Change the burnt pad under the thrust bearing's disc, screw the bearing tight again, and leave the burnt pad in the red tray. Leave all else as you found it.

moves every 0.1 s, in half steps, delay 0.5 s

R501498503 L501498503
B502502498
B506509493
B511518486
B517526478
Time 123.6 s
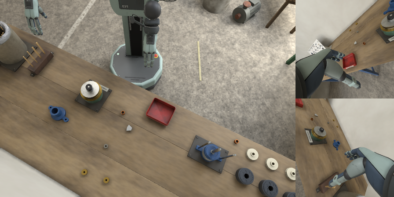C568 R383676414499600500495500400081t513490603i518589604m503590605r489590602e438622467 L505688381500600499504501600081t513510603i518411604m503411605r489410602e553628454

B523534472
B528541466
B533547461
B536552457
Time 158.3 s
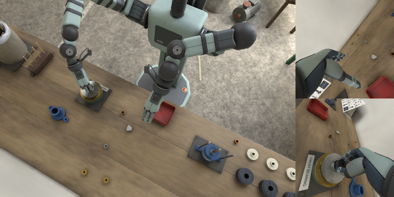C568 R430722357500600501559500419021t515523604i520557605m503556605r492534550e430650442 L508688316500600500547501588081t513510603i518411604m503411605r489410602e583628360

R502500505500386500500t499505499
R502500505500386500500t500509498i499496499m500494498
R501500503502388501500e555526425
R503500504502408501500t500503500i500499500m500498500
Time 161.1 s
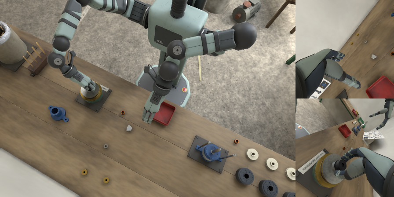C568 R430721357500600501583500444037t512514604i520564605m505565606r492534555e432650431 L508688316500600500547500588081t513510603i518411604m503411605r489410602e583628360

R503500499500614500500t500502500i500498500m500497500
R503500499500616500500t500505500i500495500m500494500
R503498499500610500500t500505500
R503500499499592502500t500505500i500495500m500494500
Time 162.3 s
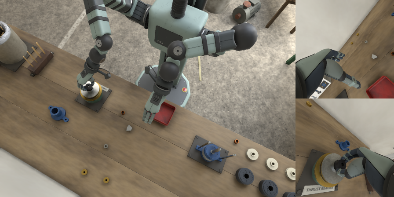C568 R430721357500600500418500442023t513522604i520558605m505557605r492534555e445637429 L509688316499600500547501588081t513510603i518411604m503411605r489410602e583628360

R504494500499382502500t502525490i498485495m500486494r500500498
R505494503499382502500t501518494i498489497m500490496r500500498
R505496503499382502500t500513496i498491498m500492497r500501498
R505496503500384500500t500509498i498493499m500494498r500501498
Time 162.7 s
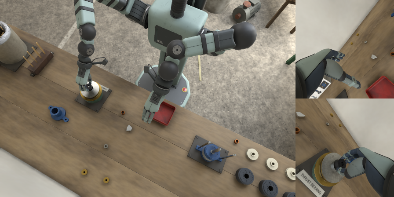C568 R430721357501600501481501402021t513524604i521558605m505556605r492534552e432646447 L508688316500600500547501588081t513510603i518411604m503411605r489410602e583628360

R504496504500386500500t499506499i499495499m501496499r500501498
R504498504500384500500t499505499m501497499
R504498506500384500500t499504499i500496499r500501500
R504500506502386501500t500503499i500497499m500497499r500500501
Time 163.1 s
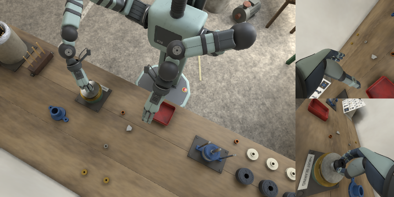C568 R430721357500600500561500421022t513523604i520558605m505556605r492534549e430650441 L508688316500600500547500588081t513510603i518411604m503411605r489410602e583628360

R504500506502386501500t501506499i499496499m500496498
R501500507500384500500t502511498i499494499m500494498e555528411
R501500507500392500500t502510498i499495499m500495498
R501500507502412501500t501503500i500499500m500499500
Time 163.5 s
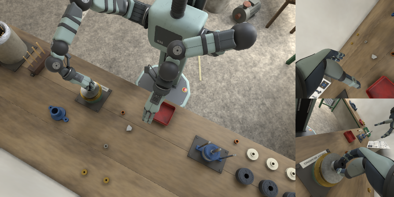C568 R430721357500600499598500482023t512522604i520558605m505557606r492535548e434651426 L508688316500600500547501588081t513510603i518411604m503411605r489410602e583628360

R499500506502436501500t500499500i500501500m500501500
R499500506500468500500i500502500
R499500506500490500500t500499500m500502500
R500500504i500502500
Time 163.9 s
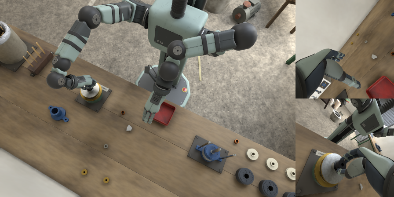C568 R431721357500600500574500568023t511521604i520557605m505556605r492535549e447656403 L509688315499600500547501588081t513510603i518411604m503411605r489410602e583628360

Rt500497499i500504500m500504500
Rt501495499i500505500m500506500r500499502
Ri500503500m501505500r500499504
Rt501498500r500499505
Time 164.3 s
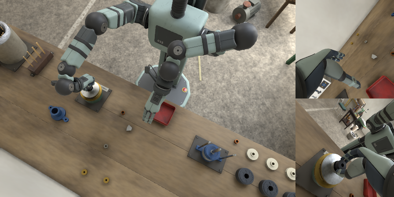C568 R430721357500600500551500586027t511519605i520559605m504558606r492535549e451657399 L509688316499600500547501588081t513510603i518411604m503411605r489410602e583628360

R503498504498510499500r500500504
R501498503500526500500t501501501r500500503
R501498503500556500500
R502500501500586500500
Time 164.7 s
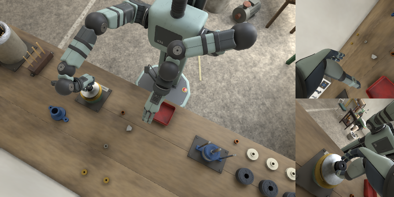C568 R430721357500600501550499586035t511515604i520563605m505563606r492534550e452657399 L508688316500600500547501588081t513510603i518411604m503411605r489410602e583628360

R503498504500602500500m500499500
R503496504500608500500
R503496504500610500500
R502496501500610500500
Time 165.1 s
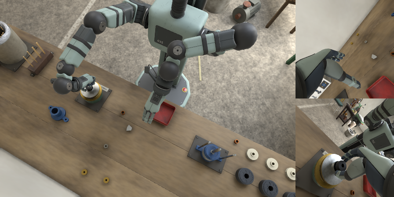C568 R430721357500600500567500574037t512514605i520564605m505565606r492534555e448657401 L509688316499600500547501588081t513510603i518411604m503411605r489410602e583628360

R502496501500608500500
R502496501500608500500e460498603
R502496501500608500500
R502498501499608502500
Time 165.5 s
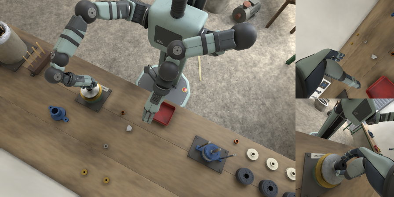C568 R430721357500600500599500516036t512515605i520564605m505564606r492534555e441654411 L508688316500600500547501588081t513510603i518411604m503411605r489410602e583628360

R503498499499610502500
R503498499500610500500
R503498499498610499500
R501500498500610500500
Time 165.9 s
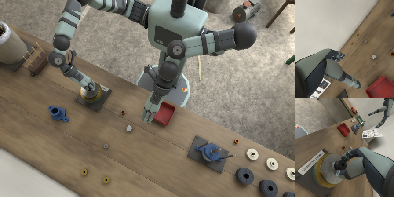C568 R430721357500600501581500441036t512515605i520564605m505564606r492534555e432651432 L508688316500600500547500588081t513510603i518411604m503411605r489410602e583628360

R501500498500610500500
R503498499500610500500e548452426
R504500500500610500500
R503500499500612500500t500501500m500499500
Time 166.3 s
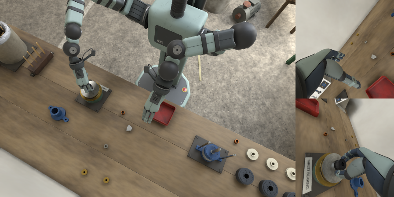C568 R431721358500600501505501400036t512515605i520564605m505564606r492534555e429649448 L508688316500600500547501588081t513510603i518411604m503411605r489410602e583628360

R503500499500612500500t500505500i500496500m500495500
R504502502498612499500t500506500i500495500m500494500e588494387
R503502504498598499500t500506500i500495500m500494500e583502405
R501500503500576500500t500501500i500499500m500499500
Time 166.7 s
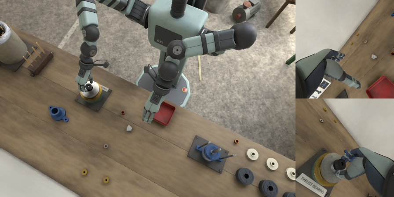C568 R430721358500600501433501426036t512515605i520564605m505564606r492534555e439640436 L508688316500600500547501588081t513510603i518411604m503411605r489410602e583628360

R502498501500536500500t502519495i499491498m500491497r500500499
R501498503500494500500t505533486i498483495m499484493r500500497
R498498504500450500500t506537482i498481494m499481491
R499496502499418502500t505532485i498483494m499484492
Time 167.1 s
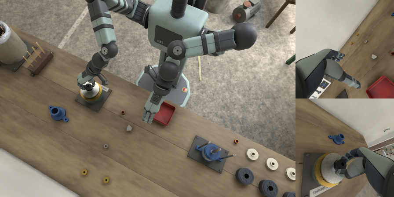C568 R431721357500600500401500486027t512519605i520560605m505559606r492534555e452637418 L508688316500600500547500588081t513510603i518411604m503411605r489410602e583628360

R499494502497398501500t504531487m500485494r500500498
R500494500498394499500t502525490i499486496m500488495r500500498
R500492500498394499500t501519494i499490498m500491497r500500498
R502494501499394502500t500514496i499492498m500493498r500500498
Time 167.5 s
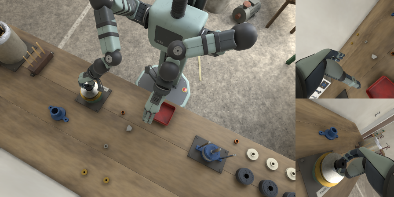C568 R431721357500600501400500495021t513523604i520558605m505556605r492534553e458636413 L509688316499600500547501588081t513510603i518411604m503411605r489410602e583628360

R502496501499392502500t500510497i499494498m500495498r500500498
R502496501499392502500t499508498i500495499m500496499r500501498
R502494501499392502500t500506499i500496500m500497499
R504496502499394502500t500508498i499495499m500496498r500501499
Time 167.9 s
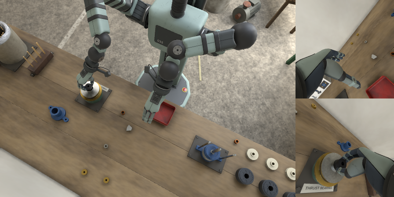C568 R430721358501600500423501436022t513523604i520558605m505556605r492534551e448635428 L508688316500600500547501588081t513510603i518411604m503411605r489410602e583628360

R504496500499392502500t501512497i499493498m500494497r500501499
R504498502499394502500t501510497i499494498m500495498
R505498503499394502500t502512497i499493498m500494498
R504498504500394500500t502519494i499490497m499491497
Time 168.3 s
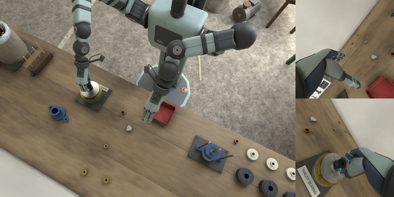C568 R430721357501600500490500401023t512522604i520558605m505557606r492535548e434643446 L508688316500600500547501588081t513510603i518411604m503411605r489410602e583628360

R504498504502394501500t503526491i498487497m499487496
R504498504502394501500t504527490i498485496m499486495
R504498504500394500500
R504498506500396500500t504523492i499488496m500489495
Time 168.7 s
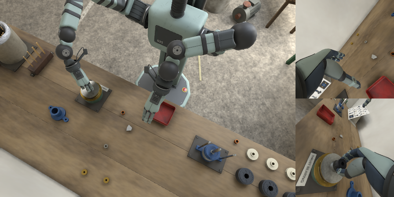C568 R430720357500600500562500422023t512522604i520558605m506557605r492536547e431647442 L508688316500600500547501588081t513510603i518411604m503411605r489410602e583628360

R504498506502408501500t505529488i498484495m500486494
R504498506502428501500i498485495
R501498507502456501500
R501498507
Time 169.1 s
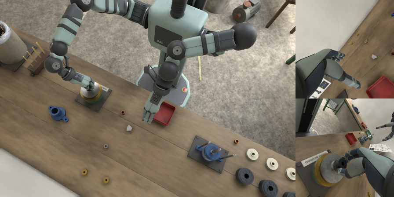C568 R430720357500600500599500487021t511523604i520558605m504556605r492536547e435650424 L508688316500600500547501588081t513510603i518411604m503411605r489410602e583628360

Rt504528489m501488495
R501498507501502498500t504526490i498487496m501489496
Rt504525491m501490496
R501498507500502500500t504522493i499489497m500491497
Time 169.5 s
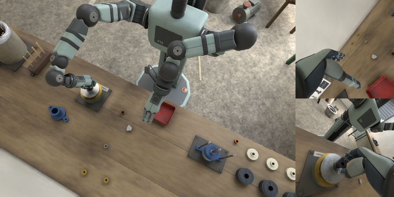C568 R430720357500600500589500546021t512522604i520557605m504555605r492536547e442656408 L509688315500600500547500588081t513510603i518411604m503411605r489410602e583628360

R502498505t504521493
R503496504t504520493i499490497m500492497
R500486504500506500500t503519494
R498470508500510500500t503520494e502490505
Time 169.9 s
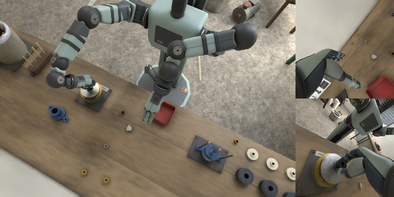C568 R430720357500600500586500551021t511522604i519557605m505555605r492536547e443657407 L509688316500600500547501588081t513510603i518411604m503411605r489410602e583628360

R492468516500526500500t503526491i498486496m500489496
R485480526500550500500t503529488i498484495m500487494
R475492532500568500500t503530488
R471496535500574500500t503529489
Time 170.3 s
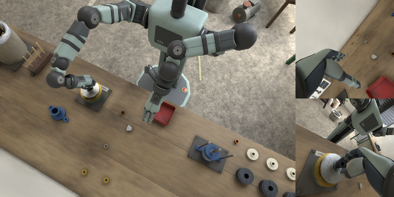C568 R430719357500600500587500550022t512522604i520558605m505556605r492536547e443657407 L508688316500600500547501588081t513510603i518411604m503411605r489410602e583628360

R471498535500574500500t503528489m500488495
R473498536500576500500
R473496536500574500500t502525491i498486496m500489496
R473496536500574500500t502523492i498487496m499490496
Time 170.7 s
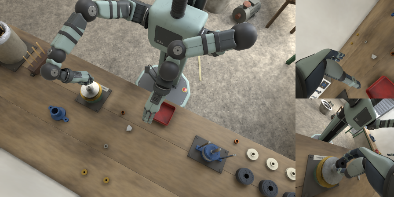C568 R428715360500600500596500527021t513523604i520558605m505555605r492536547e441653412 L509688316499600500547501588081t513510603i518411604m503411605r489410602e583628360

R473496536500574500500t502521493i498488497m499491497
R473496536500574500500t502520494i498489497
R474496534500574500500t501519494m500492497e492506583
R472498533500574500500
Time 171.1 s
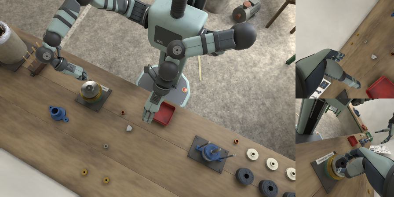C568 R420715368500600500594500466021t513523604i520558605m506556605r492536547e433647435 L508688316500600500547500588081t513510603i518411604m503411605r489410602e583628360

R472506533500574500500
R472522533500572500500t502522492i499487496m500490496
R478546527500556500500t502525490i499486495m500489495
R487570516500534500500t502526490i498485495m500488495
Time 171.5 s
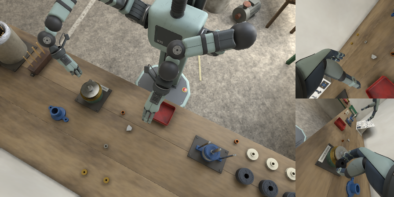C568 R415715375500600500568500427022t513522605i520558605m505556605r492536547e432646449 L508688316500600500547500588081t513510603i518411604m503411605r489410602e583628360

R495586506500516500500t502528489i498484495m500487495
R499590502t503531486i498483494m500486494
R502580501e476540486
R504566500499500502500t503529488i497484495m499487495
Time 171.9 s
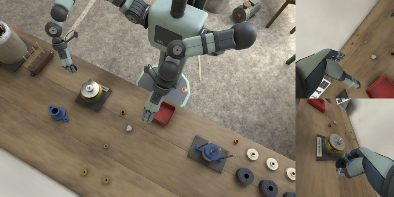C568 R409719382501600500522500403022t513523604i520558605m505556605r492536547e431649465 L508688316500600500547501588081t513510603i518411604m503411605r489410602e583628360

R504546502t503527489
R504530502t503524491i497486496m499489496
R502516501t501512497i499493498m501495498
R503506499t500500499i501500500m501500500
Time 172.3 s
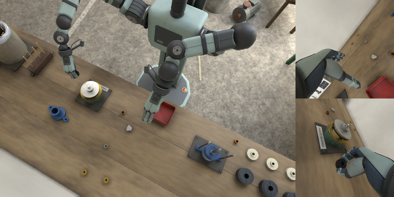C568 R407737383501600500512500401021t512523604i521557605m506556605r492536547e427656467 L508688316500600500547500588081t513510603i518411604m503411605r489410602e583628360

Rt500499500i501500500m501500500
Ri501500500m500501500
Ri500501500
Rt500500499i500502500m500502500
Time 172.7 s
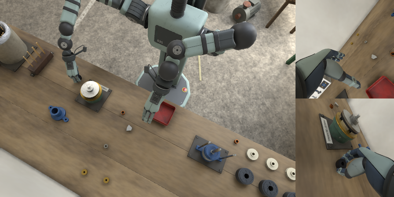C568 R408747383500600500512500401022t512523604i520558605m505556605r492536547e424662465 L508688316500600500547501588081t513510603i518411604m503411605r489410602e583628360

Rt500495500i500506500m500505500r500500501
Rt500490500i499508500m500508500r500499504
Ri499507500m500508500r500498505
Rt501495500i499503500r500498505
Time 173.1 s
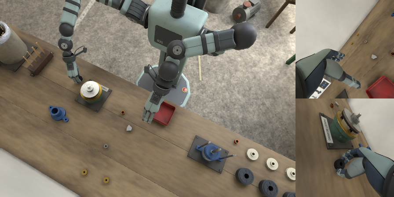C568 R408747383500600500512500401025t512520604i521559605m506557606r492536547e424662464 L508688316500600500547501588081t513510603i518411604m503411605r489410602e583628360

Rt501499500i499500500r500499504
Ri500499500r500500503
hold
hold
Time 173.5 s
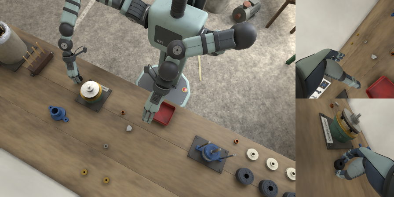C568 R408747383500600500512500401040t512513604i520567605m506565606r492535551e424662464 L508688316500600500547501588081t513510603i518411604m503411605r489410602e583628360

R502482501
R502460501
R504432502
R505412503
R511400496502498501500
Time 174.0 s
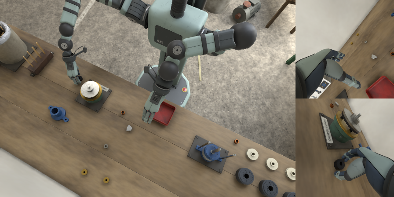C568 R408747383500600500512500401043t513512604i520567605m506567606r492534555e424662464 L508688316500600500547501588081t513510603i518411604m503411605r489410602e583628360

R518400487502494501500t500498500i500501500m500501500
R535414466500486500500i500502500m500502500
R551434447500478500500e512470459
R564462434501474498500
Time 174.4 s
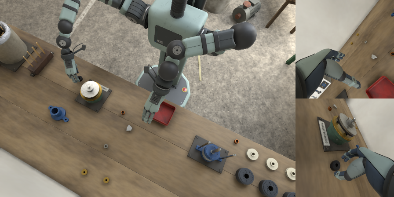C568 R407737383500600500512500401042t513512604i520567605m506567606r492534555e427657467 L508688316500600500547500588081t513510603i518411604m503411605r489410602e583628360

R570484428500472500500
R571496426500470500500
R565500432500472500500
R547510452500480500500
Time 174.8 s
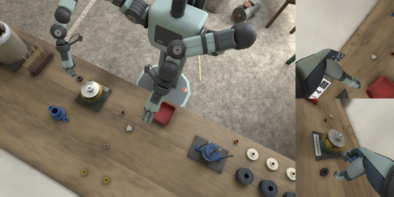C568 R412718378500600500518500402045t513510604i520568605m506568606r492534555e431648463 L508688316500600500547501588081t513510603i518411604m503411605r489410602e583628360

R526520475498490499500
R511516492498496499500
hold
hold
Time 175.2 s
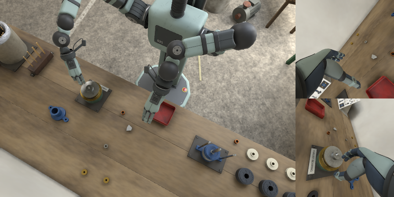C568 R426715362500600501538501408046t513510604i520569605m506569606r492534555e433645448 L508688316500600500547501588081t513510603i518411604m503411605r489410602e583628360

hold
hold
hold
hold
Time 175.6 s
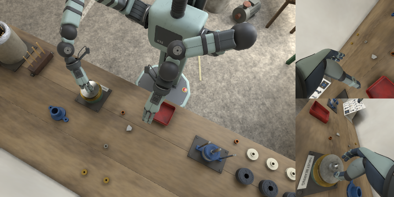C568 R430718357500600500545500411046t513510604i520569605m506569606r492534555e433646444 L508688316500600500547501588081t513510603i518411604m503411605r489410602e583628360

R502498501
hold
hold
R504516500
